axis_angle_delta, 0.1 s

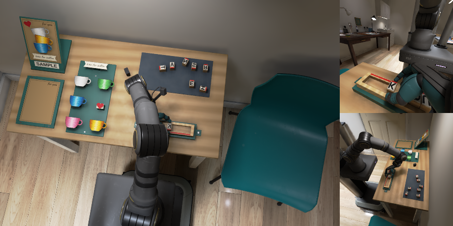R 379 -47 844, 1 -63 -77, -100 -1 -1, 20, tips 12 16 104, 12 62 105, 5 37 62. Base. Camera 122 -77 2068, 25 2 -97, 13 -99 1

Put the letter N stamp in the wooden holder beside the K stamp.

position: 0.0 0.1 0.7; gripper: 2.0; thumb: 0.0 -0.1 0.0; index: 0.0 0.0 0.0; middle: 0.0 0.0 0.1
base: 0.0 0.0 0.0
